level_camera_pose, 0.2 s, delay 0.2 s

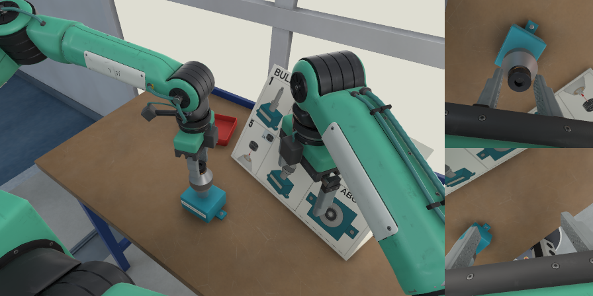R 131 419 335, 0 100 0, 35 0 -94, 110. L -65 499 456, 0 100 0, 31 0 95, 42. Base. Camera 1480, -2 70 71, 100 2 0
R533605334500600500535500406110 L484625364500600500531500595042 B500500500

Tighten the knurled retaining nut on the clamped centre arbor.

L484625364500600499447500585042
